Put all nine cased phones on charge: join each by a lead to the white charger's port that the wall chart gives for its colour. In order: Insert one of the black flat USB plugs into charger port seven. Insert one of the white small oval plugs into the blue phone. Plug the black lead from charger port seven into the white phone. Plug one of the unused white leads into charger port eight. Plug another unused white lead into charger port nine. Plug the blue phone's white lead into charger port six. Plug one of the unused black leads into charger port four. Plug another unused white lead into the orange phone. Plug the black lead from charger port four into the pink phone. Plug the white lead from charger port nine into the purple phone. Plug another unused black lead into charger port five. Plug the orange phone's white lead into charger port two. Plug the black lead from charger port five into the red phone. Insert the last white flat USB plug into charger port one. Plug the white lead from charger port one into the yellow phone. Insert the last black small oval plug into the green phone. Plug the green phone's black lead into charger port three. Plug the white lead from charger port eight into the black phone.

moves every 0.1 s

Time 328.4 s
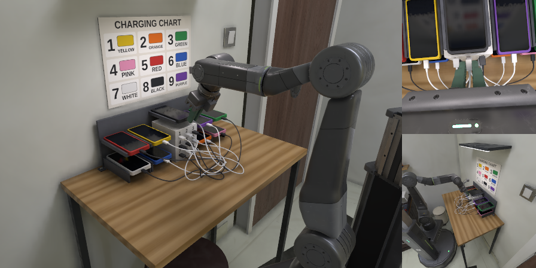C525 R492596492464587534568500574011e570531400

R495500504
R495500504
R494500504
R492500506
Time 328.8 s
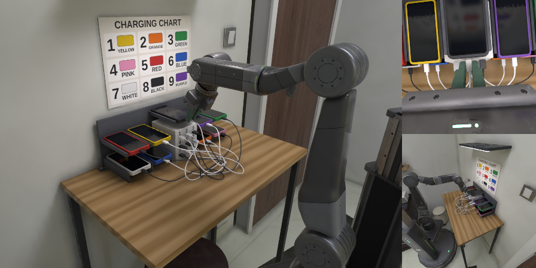C525 R490596494464587533568500573011e568531402

R491500507
R493500506
hold
R497500502
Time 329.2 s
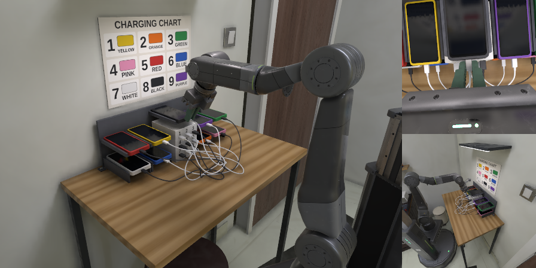C525 R490596494465588532568500574011e566532403

R501500498
R502500498
hold
hold
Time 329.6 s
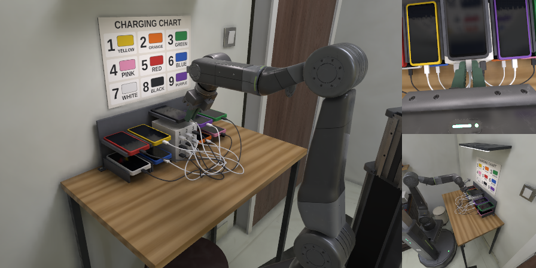C525 R490596494463587534568500574011e568531402

R501500498500500500510
R501500498500500500508
hold
hold
hold
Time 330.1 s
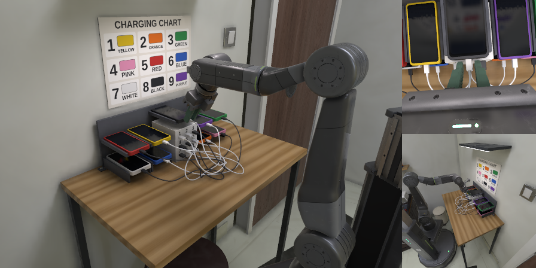C525 R490596494463587534568500574019e568531402

hold
R505490495
R514474487
R522464479500500500540
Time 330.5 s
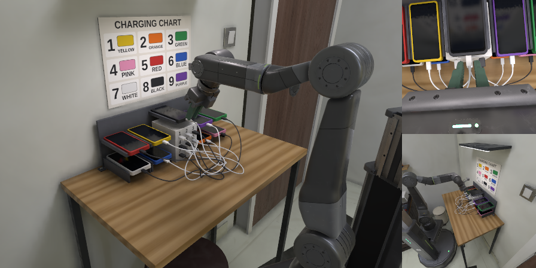C525 R493591491463587534568500574019e572531399

R525465475500500500540
R527469474500500500540
R529472473500500500540
R528477474500500500540
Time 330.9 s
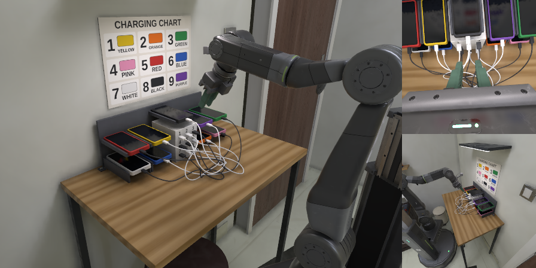C525 R505577480463586534568500574033e584530388

R524483477500500500540
R516489485499500499525
R506495493
R500500499
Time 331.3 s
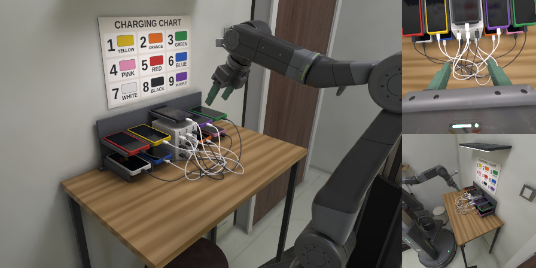C525 R512572474464587534568500574079e591531382

hold
hold
hold
hold
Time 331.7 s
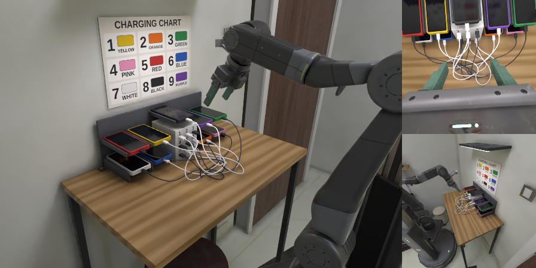C525 R512572474464587534568500574080e591531382

hold
hold
hold
hold
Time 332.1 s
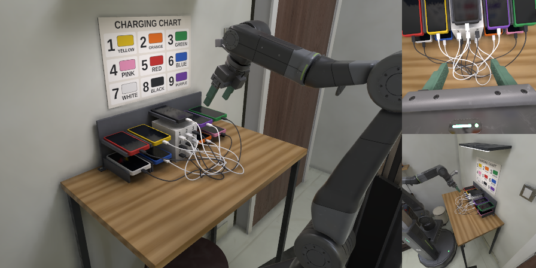C525 R512572474464587534568500574080e590531382

done
